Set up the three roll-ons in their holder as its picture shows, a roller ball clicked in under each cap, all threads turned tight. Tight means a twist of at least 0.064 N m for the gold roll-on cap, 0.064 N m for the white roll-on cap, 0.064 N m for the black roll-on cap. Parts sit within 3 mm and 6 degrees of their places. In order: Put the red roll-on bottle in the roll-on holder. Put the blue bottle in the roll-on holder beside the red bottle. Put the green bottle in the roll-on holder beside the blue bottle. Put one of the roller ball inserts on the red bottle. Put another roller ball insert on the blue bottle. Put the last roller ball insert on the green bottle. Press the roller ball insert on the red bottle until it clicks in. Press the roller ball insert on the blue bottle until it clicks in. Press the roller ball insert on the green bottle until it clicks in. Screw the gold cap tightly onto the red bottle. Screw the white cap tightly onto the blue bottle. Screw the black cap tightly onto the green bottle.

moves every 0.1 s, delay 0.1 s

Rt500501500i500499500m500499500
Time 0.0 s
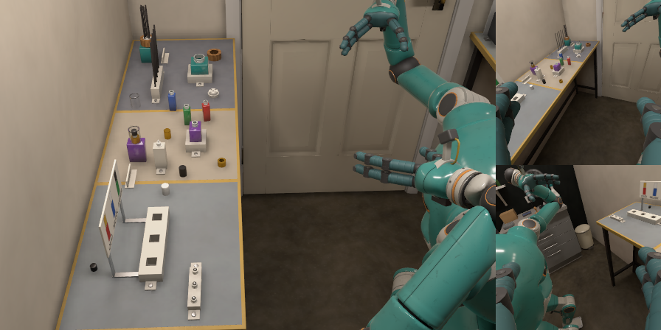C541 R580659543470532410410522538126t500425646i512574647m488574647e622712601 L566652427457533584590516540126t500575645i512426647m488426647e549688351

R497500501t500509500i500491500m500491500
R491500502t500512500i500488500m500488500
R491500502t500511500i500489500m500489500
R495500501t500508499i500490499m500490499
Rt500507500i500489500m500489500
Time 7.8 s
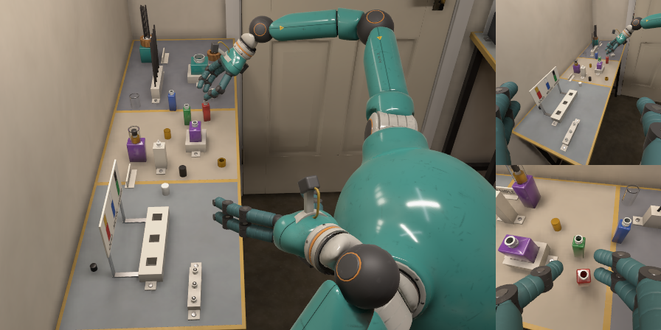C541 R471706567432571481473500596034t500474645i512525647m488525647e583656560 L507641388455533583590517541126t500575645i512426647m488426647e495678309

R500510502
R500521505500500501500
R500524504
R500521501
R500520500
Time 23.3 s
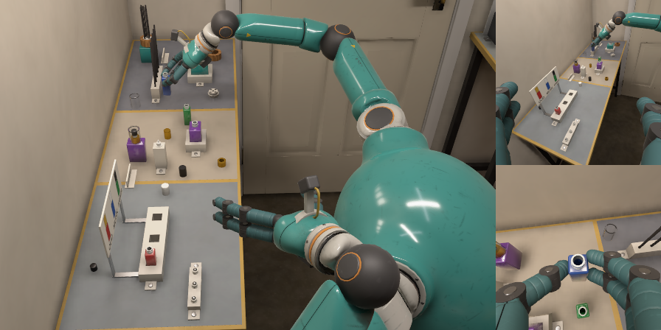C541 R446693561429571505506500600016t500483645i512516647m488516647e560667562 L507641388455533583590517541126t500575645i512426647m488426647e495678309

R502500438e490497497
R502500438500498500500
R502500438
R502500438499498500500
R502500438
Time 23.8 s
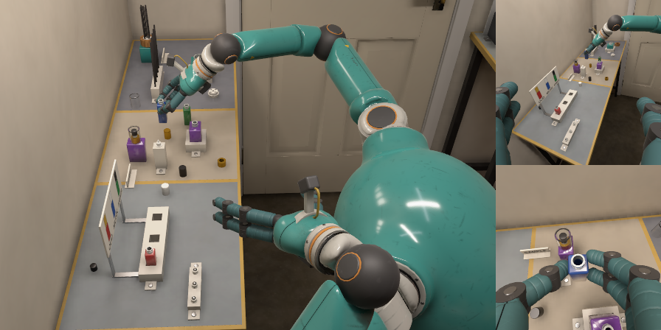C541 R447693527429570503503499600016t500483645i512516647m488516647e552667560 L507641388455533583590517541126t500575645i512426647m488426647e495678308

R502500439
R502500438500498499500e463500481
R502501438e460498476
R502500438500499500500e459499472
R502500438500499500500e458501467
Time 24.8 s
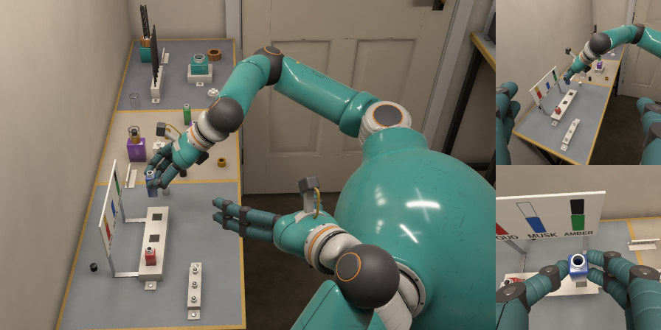C541 R449695459430571499499500600016t500483645i512516647m488516647e511667529 L507641388455533583590517541126t500575645i512426647m488426647e495678308

R501535474
R501532490
R501519498
R501506500499499500500 L500500500
hold
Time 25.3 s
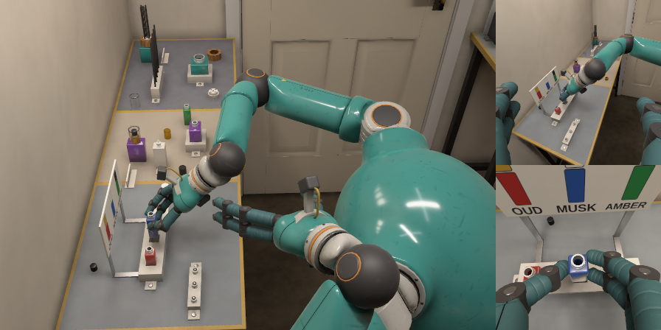C541 R449710446429571499498500600016t500483645i512516647m488516647e504675519 L507641388455533583590517541126t500575645i512426647m488426647e495678308

R500500501500500500500
R500501500
R499507501501501500500
R498513502502501500500
R499516501
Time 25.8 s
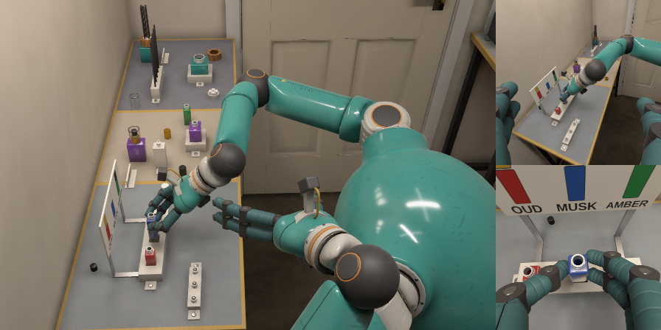C541 R449712446429571500499499600016t500483645i512516647m488516647e504677519 L507641388455533583590517541126t500575645i512426647m488426647e495678308

R500515500
R500514500
R500512500
R500507500
hold
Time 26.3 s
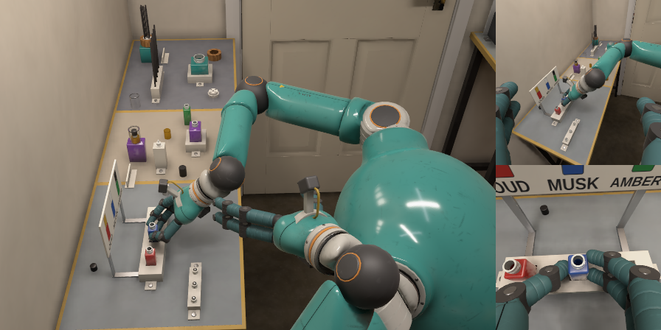C541 R449719447429571500499498600016t500483645i512516647m488516647e504681519 L507641388455533583590517541126t500575645i512426647m488426647e495678308

hold
Rt500507498i500494498m500494498
R500500500500501500500t500499500i500499500m500499500
Rt500498500i500502500m500502500
Rt500498500i500503500m500503500
Rt500497500i500504500m500504500
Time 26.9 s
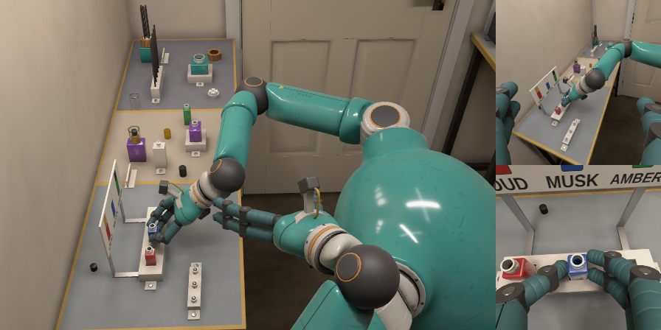C541 R449720447429571501500498600019t500481645i512517647m488517647e504681519 L507641388455533583590517541126t500575645i512426647m488426647e495678308

Rt500493500i500507500m500508500
Rm500506500
R500500500
hold
hold
hold
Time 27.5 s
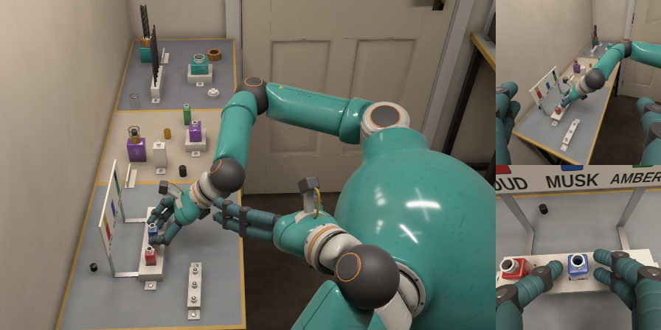C541 R449720447429571501500498600034t500474645i512525647m488525647e504681519 L507641388455533583590517541126t500575645i512426647m488426647e495678308

hold
R500486500
R500471502
R500461513
R501461526
R503471541500499500500
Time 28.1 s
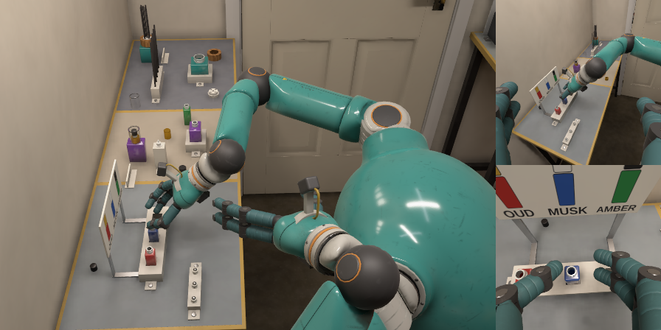C541 R449705452429571501500498600034t500474645i512525647m488525647e507673524 L507641388455533583590517541126t500575645i512426647m488426647e495678308

R504483552e532489544
R504492556500499500500e538494546
R504496557e542498544
R504498557500499499500e544497539
R503498557
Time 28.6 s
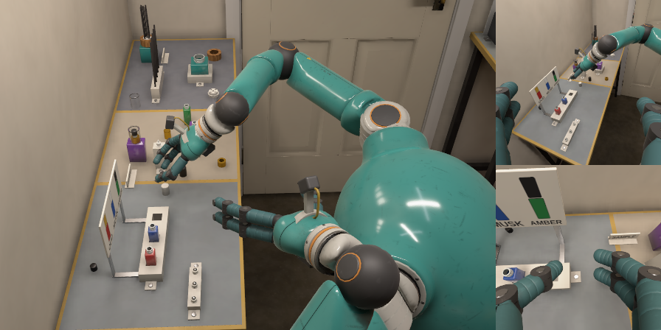C541 R451700482429571499497499600034t500474645i512525647m488525647e528669547 L507641388455533583590517541126t500575645i512426647m488426647e495678309

R504499558500499500500
R504498557499499500500
R504498557499499500500
R504498557500499500500
R504498557
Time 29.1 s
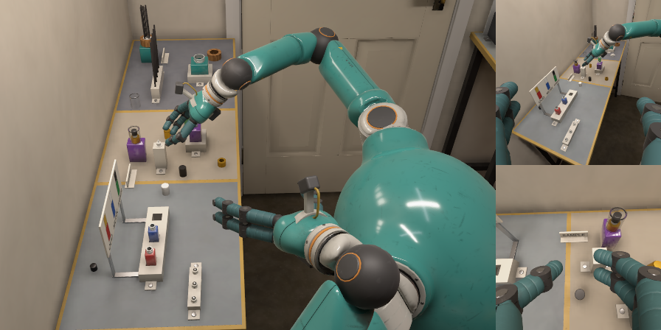C541 R454699511429571497495499600034t500474645i512525647m488525647e549668559 L507641388455533583590517541126t500575645i512426647m488426647e495678309

R504498557500499500500
R504498557e532489504
R504499558500499500500
R504499557500499500500
R505503556
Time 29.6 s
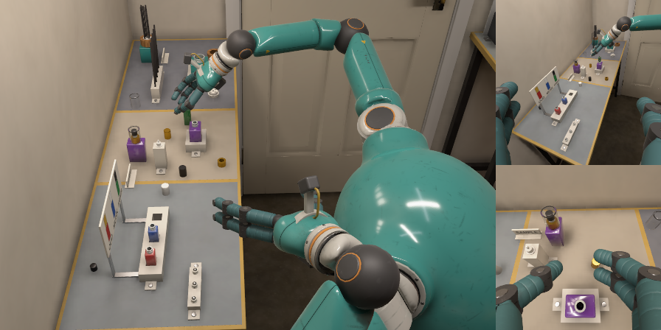C541 R456698542429571496494500600034t500474645i512525647m488525647e568663562 L507641388455533583590517541126t500575645i512426647m488426647e495678309

R504511553500499500500
R504519547
R502525529
R501526512
R500517503
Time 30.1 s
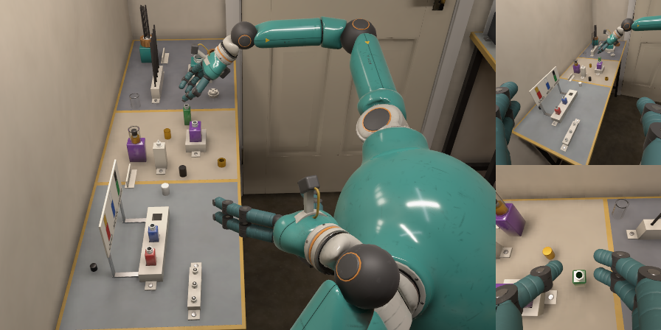C541 R458706565429570495492500600034t500474645i512525647m488525647e573664563 L507641388455533583590517541126t500575645i512426647m488426647e495678309

R500506500
hold
hold
R501507498
R502515497
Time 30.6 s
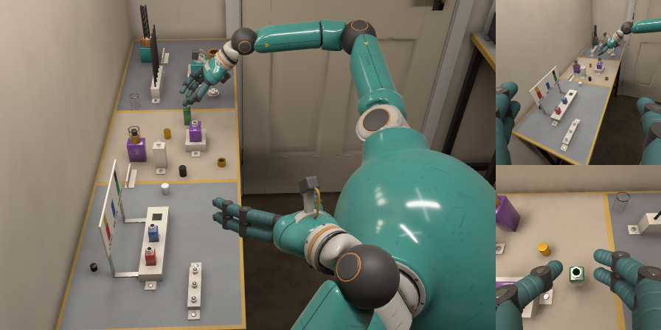C541 R458709565429570495493500600034t500474645i512525647m488525647e573665563 L507641388455533583590517541126t500575645i512426647m488426647e495678309

R502518497
R501518499
R500517500
R500514500
R500509500
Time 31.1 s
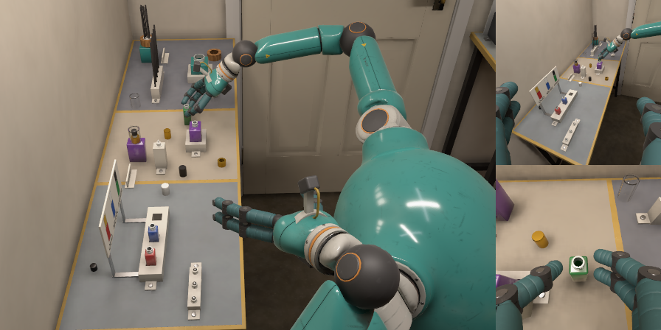C541 R458719564429571495493500600034t500474645i512525647m488525647e573666563 L507641388455533583590517541126t500575645i512426647m488426647e495678309

hold
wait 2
R499499500t500505500i500494500m500494500
hold
hold
Rt500505500i500494500m500494500
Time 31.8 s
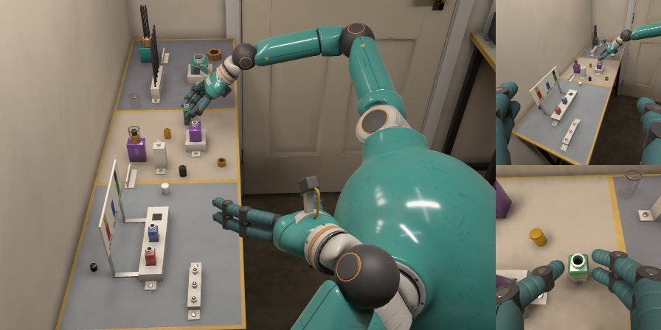C541 R458720564429571495493500600027t500477645i512521647m488521647e573667563 L507641388455533583590517541126t500575645i512426647m488426647e495678309

Rt500505500i500494500m500494500
Rt500505500i500494500m500494500
Rt500499500i500499499m500497499
Rt500506498i500495498m500495498
Rt500512495i500491496m500492496
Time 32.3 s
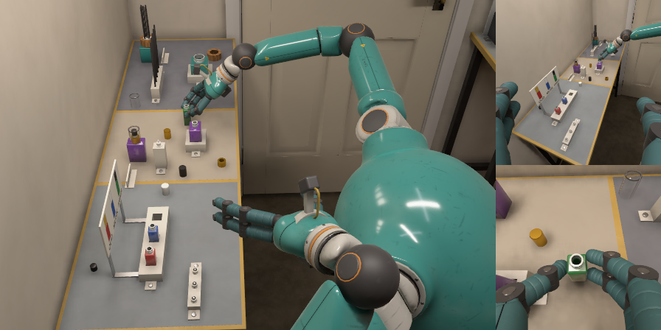C541 R458720564429571495493500600018t500481646i512516647m488516647e573667563 L507641388455533583590517541126t500575645i512426647m488426647e495678309

Rt500517493i500488496m500489496
R500497500
R499485500m500489496
R499470499
R499457492
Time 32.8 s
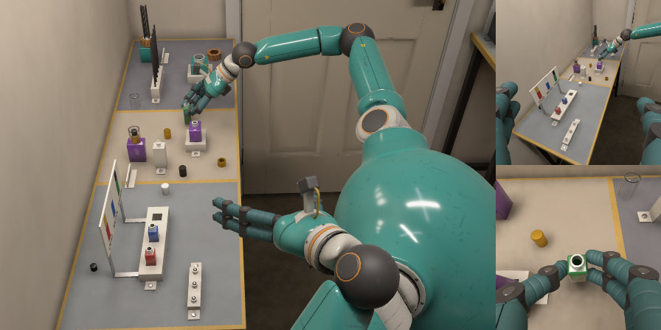C541 R458717564429571495493500600016t500482645i512515647m488515647e573666563 L507641388455533583590517541126t500575645i512426647m488426647e495678309

R498451482
R496456468
R495468456e490494498
R494481447500501499500
R495492443
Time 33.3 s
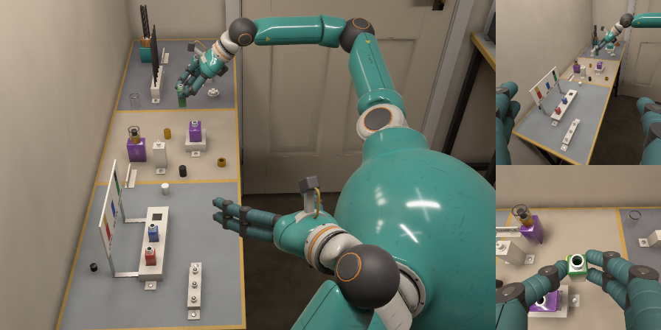C541 R456694548429571495493500600016t500482645i512515647m488515647e569662562 L507640388455533583590517541126t500575645i512426647m488426647e495678309

R495498441499500500500
R494499441499500501500
R494500441
R495500442e462505490
R495500442e459502486
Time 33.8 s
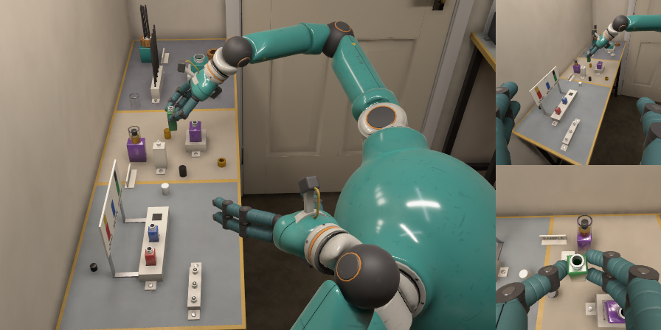C541 R454693519429571496494500600016t500482645i512515647m488515647e557665561 L507641388455533583590517541126t500575645i512426647m488426647e495678309

R495500441499501500500e456501482
R495500441
R494501441
R494504442
R495509444500501500500
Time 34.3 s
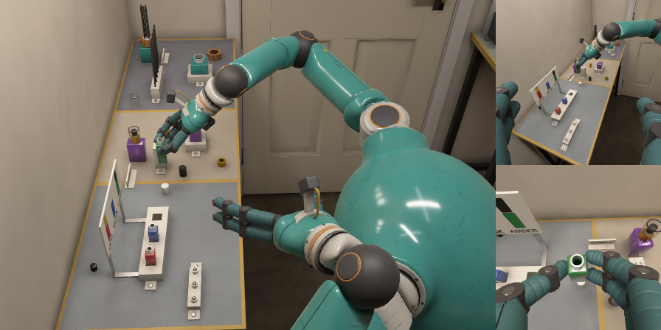C541 R451694487429571496495501600016t500482645i512515647m488515647e532667550 L507641388455533583589517541126t500575645i512426647m488426647e495678309

R496520451
R497531460
R499534477
R500530491e495513496
R501518498
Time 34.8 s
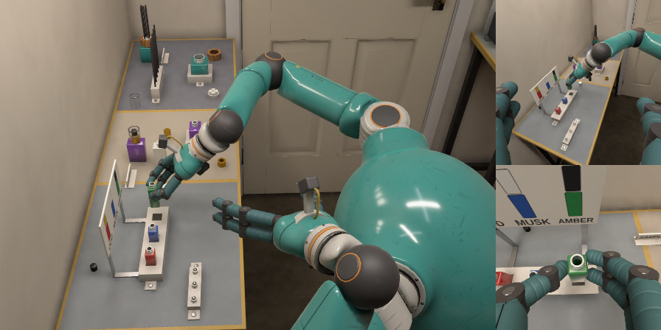C541 R448706463429571497496501600016t500482645i512515647m488515647e515674535 L507641388455533583589517541126t500575645i512426647m488426647e495678308

hold
hold
hold
R499506501502501500500
R499512501503503501500
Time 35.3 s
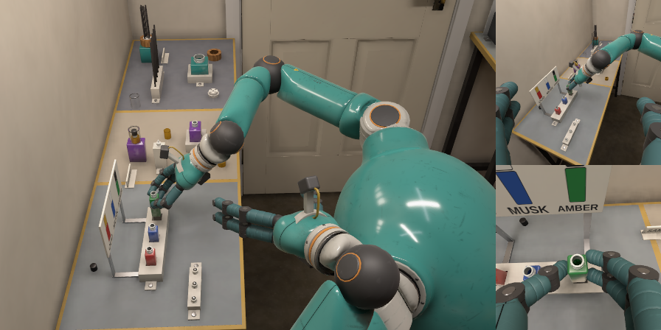C541 R448710463429571496496501600016t500482645i512515647m488515647e514675535 L507641388455533583590517541126t500575645i512426647m488426647e495678309

R500514501502502501500
R500515500
R500515500
R500514500
R500508500
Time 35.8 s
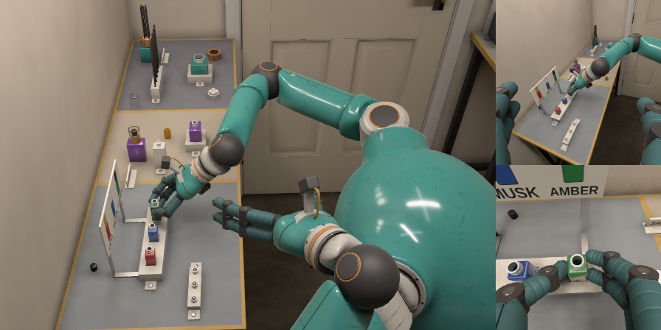C541 R448718463429570500498498600016t500482645i512515647m488515647e513679534 L507641388455533583590517541126t500575645i512426647m488426647e495678309

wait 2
Rt500507498i500494498m500494498
Rt500501500i500499500m500499500
Rt500498500i500502500m500502500
Rt500497500i500503500m500503500
Rt500496500i500504500m500504500
R500500500t500493500i500508500m500508500
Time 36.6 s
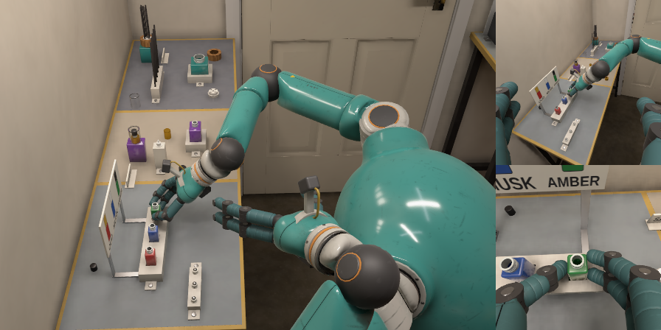C541 R448720463429570500498498600021t500480645i512518647m488518647e513680534 L507641388455533583590517541126t500575645i512426647m488426647e495678309

hold
Rt500497500
hold
hold
hold
hold
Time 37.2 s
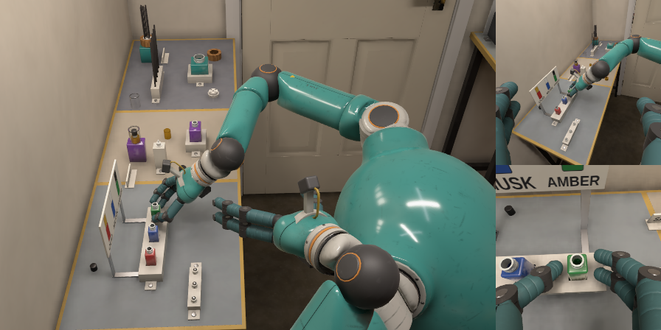C541 R448720463429570500498498600034t500474645i512525647m488525647e513680534 L507641388455533583590517541126t500575645i512426647m488426647e495678309

R500485500
R500468498501499500500
R504457491502491500500
R509455482503480500500
R515465468505467500500
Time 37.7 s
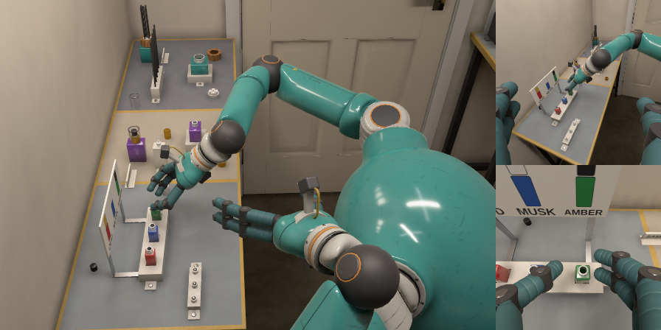C541 R449706460429570495488496599034t500474645i512525647m488525647e514674534 L507641388455533583590517541126t500575645i512426647m488426647e495678309

R520479457506458501500
R523490452506454503500e501496500
R523497450506453504500e496502496
R523500449505452505500e491506490
R523503449503452506500
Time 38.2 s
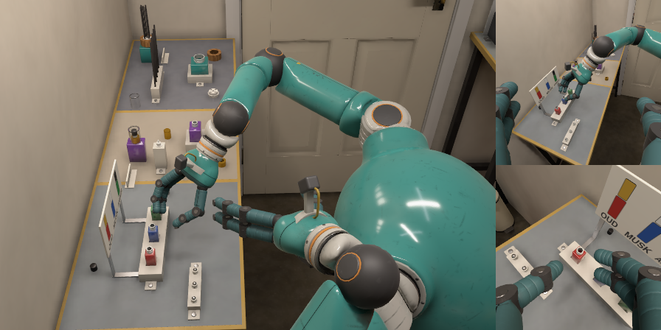C541 R461697435449571452421483559034t500474645i512525647m488525647e514669534 L507641388455533583590517541126t500575645i512426647m488426647e495678309

R522508450502452507500
R520518452501453507500
R516531461500457507500
R512542473499464506500
R506541486499478504500
